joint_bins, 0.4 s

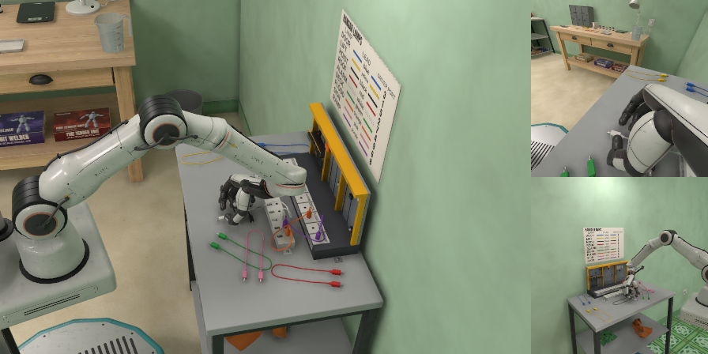R joints 9 52 81 -114 -96 110, 556 54 819, -49 5 -87, 11 99 0, 11, tips 25 44 155, 25 90 156, 9 62 105, -14 57 94, -31 56 85. Torso joints 510. Base. Camera 66 -1074 2033, 37 66 -65, 89 -45 4

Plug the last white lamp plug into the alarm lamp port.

128 133 130 126 136 120 20 128 128 128 128 128 128 128 128 128 128 128 128 128 128 128 128 128 128 128
